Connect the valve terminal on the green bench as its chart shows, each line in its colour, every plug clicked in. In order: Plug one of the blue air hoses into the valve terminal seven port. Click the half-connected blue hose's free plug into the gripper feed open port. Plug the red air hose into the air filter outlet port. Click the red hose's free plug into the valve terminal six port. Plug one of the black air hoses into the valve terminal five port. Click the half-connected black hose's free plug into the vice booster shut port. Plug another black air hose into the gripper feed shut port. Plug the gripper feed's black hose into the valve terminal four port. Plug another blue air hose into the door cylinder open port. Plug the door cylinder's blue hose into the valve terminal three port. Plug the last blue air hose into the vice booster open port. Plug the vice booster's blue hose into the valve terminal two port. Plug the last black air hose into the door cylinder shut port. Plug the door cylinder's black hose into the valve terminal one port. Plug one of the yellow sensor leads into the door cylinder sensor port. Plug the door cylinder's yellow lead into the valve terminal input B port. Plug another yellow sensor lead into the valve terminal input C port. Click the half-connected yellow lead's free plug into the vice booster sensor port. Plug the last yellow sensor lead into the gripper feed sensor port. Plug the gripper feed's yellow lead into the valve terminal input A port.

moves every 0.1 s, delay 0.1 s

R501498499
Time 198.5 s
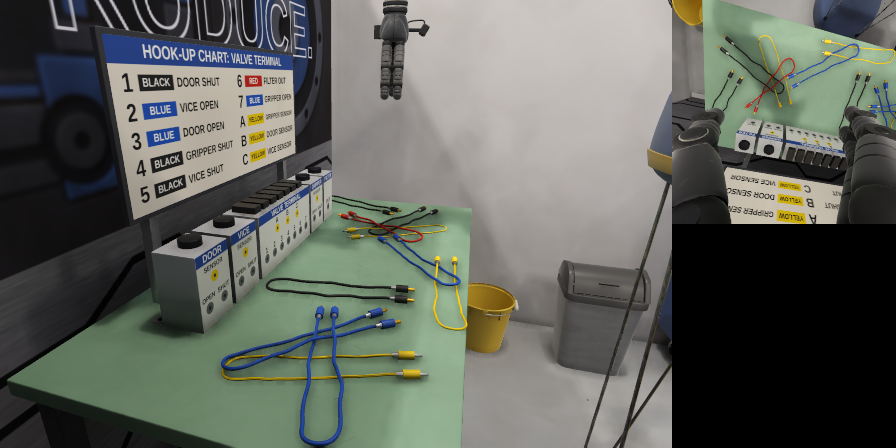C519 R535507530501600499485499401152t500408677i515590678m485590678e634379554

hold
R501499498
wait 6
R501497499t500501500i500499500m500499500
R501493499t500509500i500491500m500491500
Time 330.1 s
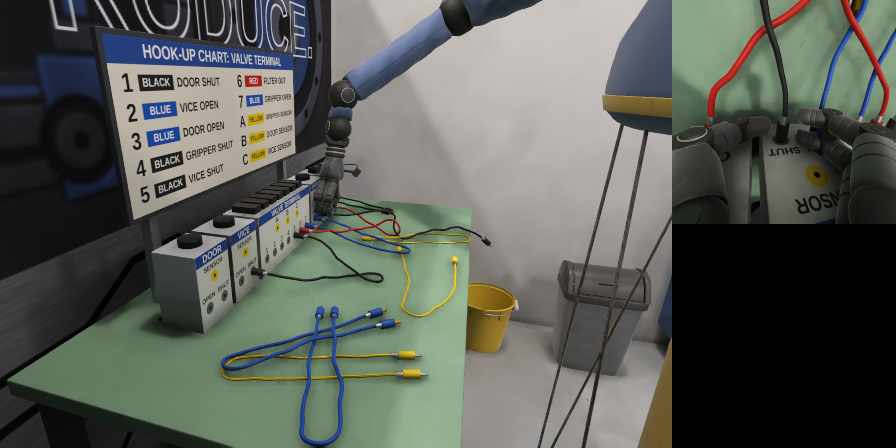C519 R492599550487597478476476406029t500473658i515525660m485525660e591453591

hold
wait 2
R503493499
R507483501
R513474502501497500500
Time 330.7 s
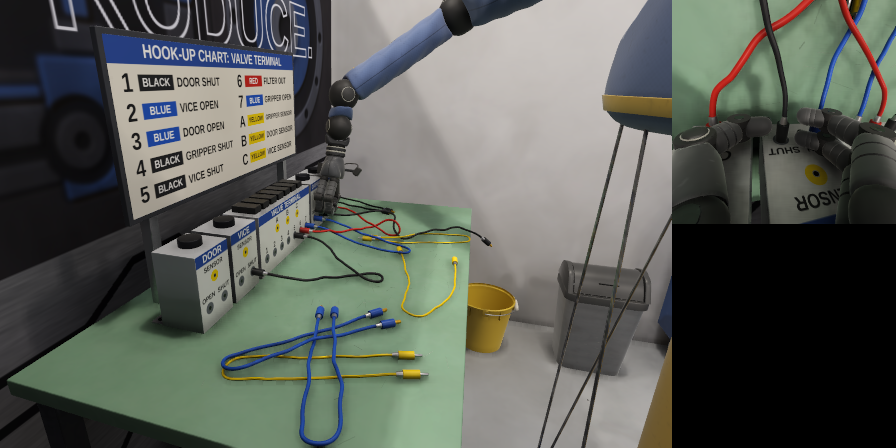C519 R492598550487597478476476406027t500474658i515524660m485524660e592453591

R520470502501491500500
R532476499501480499500
R545486496502468499500
R553496493503458498500
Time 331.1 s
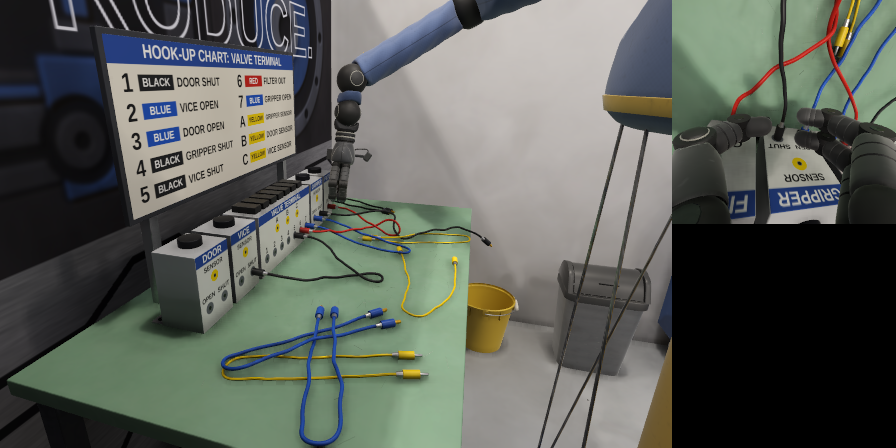C519 R503588550491597478496477403027t500474658i515524660m485524660e600448595

R553499492504453498500e506494502
R550499491504450499500
R547499492504450500500
R547500493504450500500
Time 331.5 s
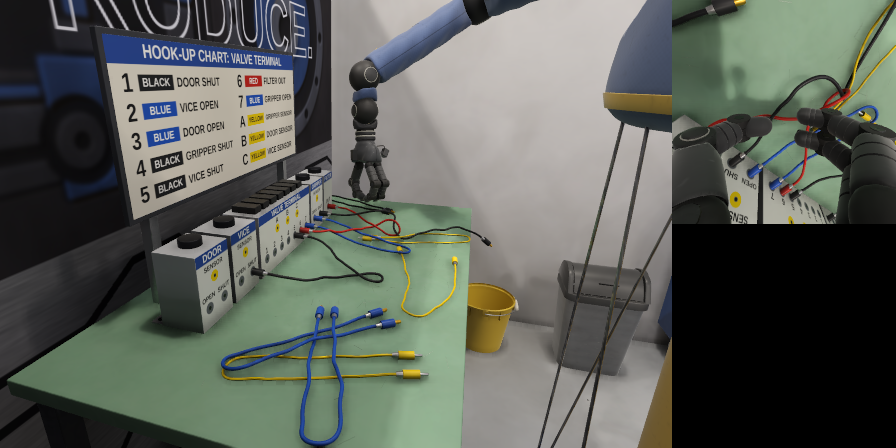C519 R524587547505598482558483421027t500474658i515524660m485524660e606445597

R544499493504451501500
R543499493503451501500
R543499493502451501500
R542499493502451502500
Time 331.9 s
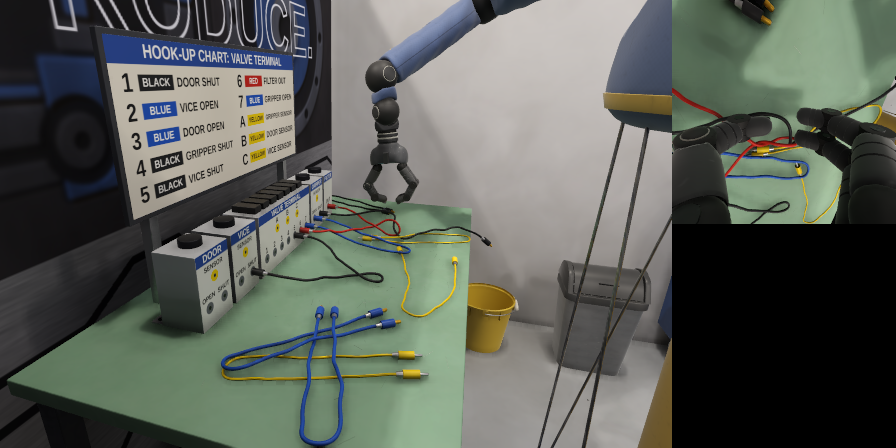C519 R543587545511599493597488478027t500474658i515524660m485524660e612444598

R543499493501451503500
R543499493501452503500
R544499493500453503500
R544499493499454502500
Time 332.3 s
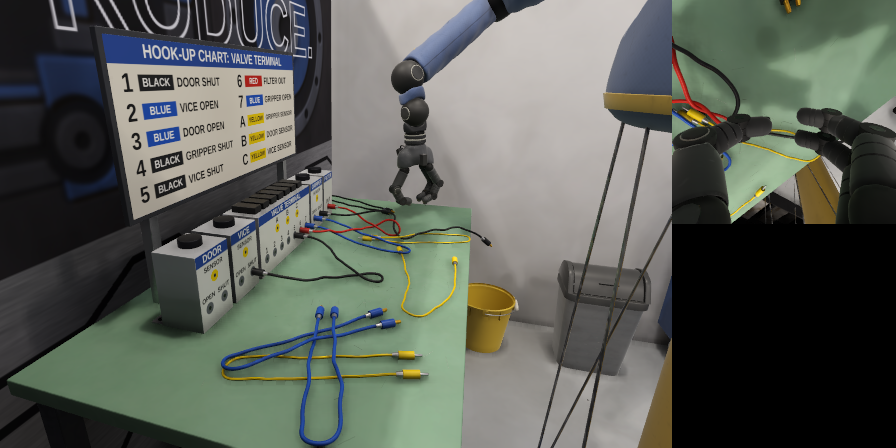C519 R560588543507600502588493547027t500474658i515524660m485524660e622443600

R544499495499457502500e541491504
R546500494498457502500e546491503
R549501493497459502500e550490501
R551502493497462501500e548488500
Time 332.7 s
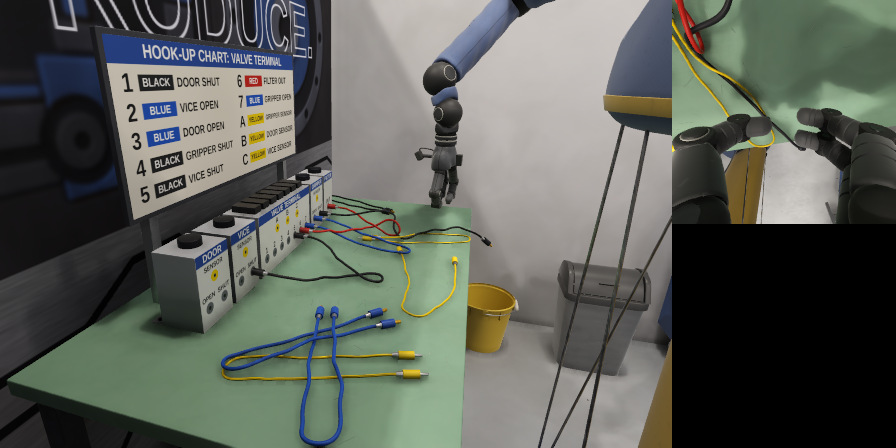C519 R579588540502600503542497591027t500474658i515524660m485524660e637440602

R543508494498471501500
R533515496499481501500
R519518497499490500500
R508517499
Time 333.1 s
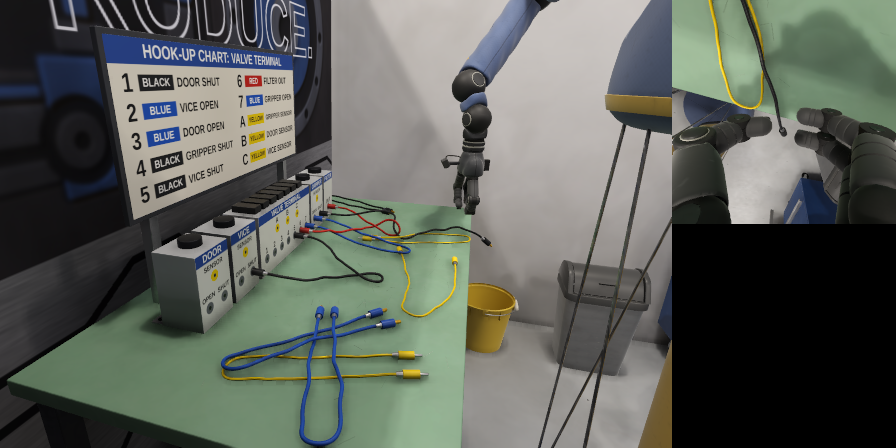C519 R596593538500600501506499600027t500474658i515524660m485524660e650436601

R502510499
R500503499
hold
hold
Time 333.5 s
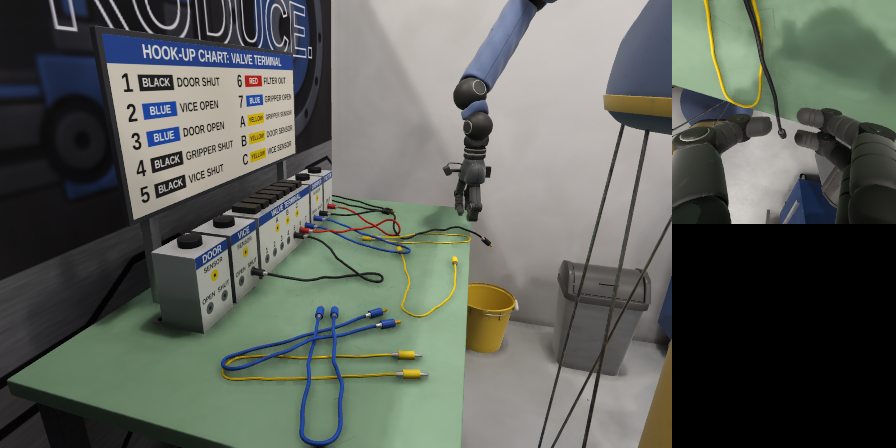C519 R596597538500600500505500600027t500474658i515524660m485524660e648437602

R500505497500498500500
R498513495500496500500
R497518495500496500500
R498519496
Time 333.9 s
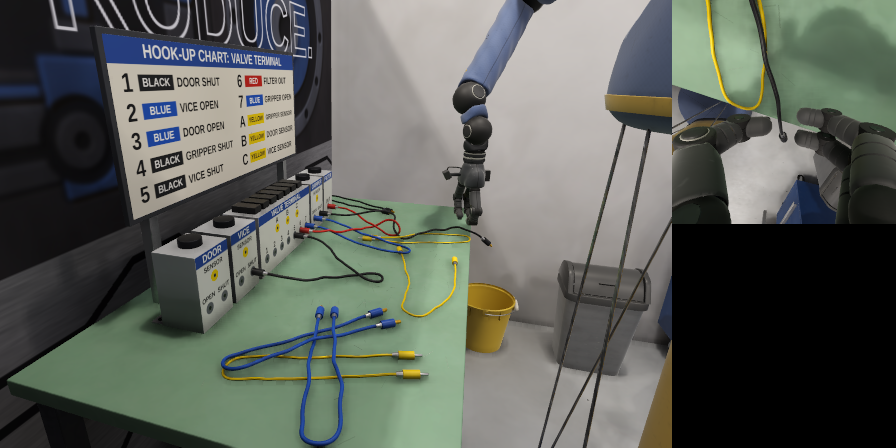C519 R596600537500600500502500600027t500474658i515524660m485524660e644438602

R500516498
R501511498
R501505499
hold
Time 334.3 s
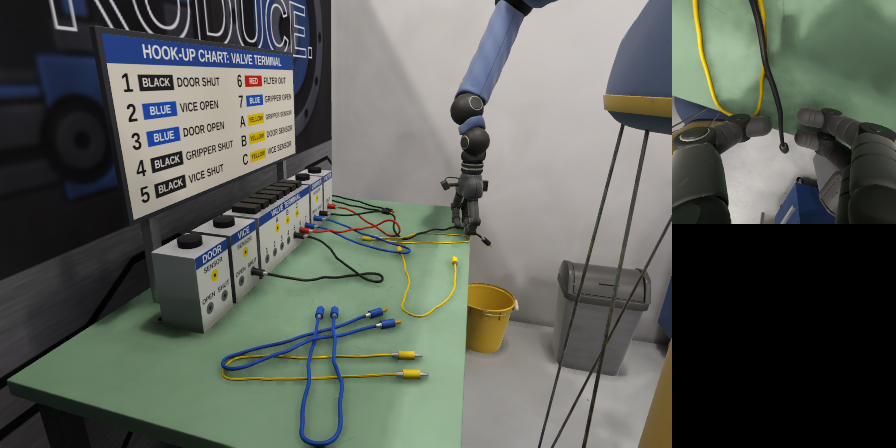C519 R595607536500600500500500600027t500474658i515524660m485524660e637442601

hold
hold
hold
hold
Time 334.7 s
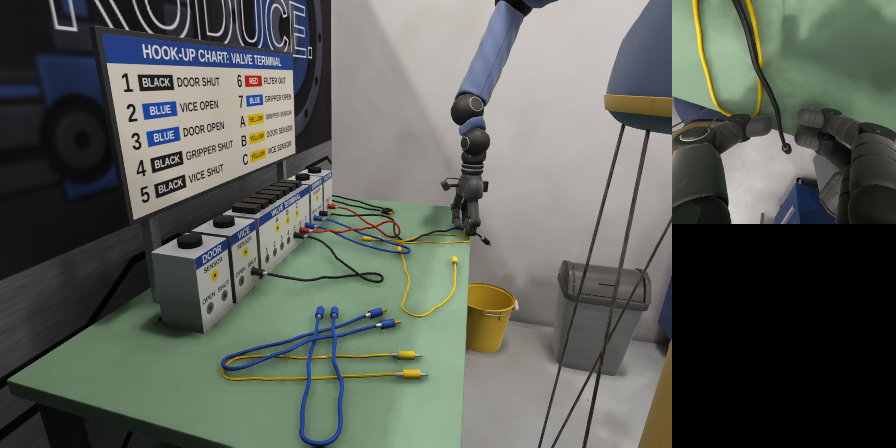C519 R595608536500600500500500600027t500474658i515524660m485524660e637442601

R500499499
hold
R500498499
hold
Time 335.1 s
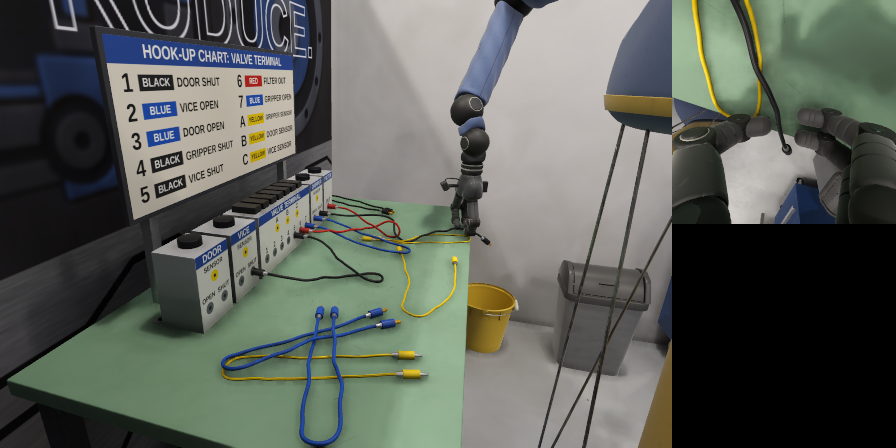C519 R595608536500600500500500600027t500474658i515524660m485524660e636442601

hold
Rt500504500i500496500m500496500
Ri500495500m500495500
Rt500504500
Rt500503500i500495500m500495500
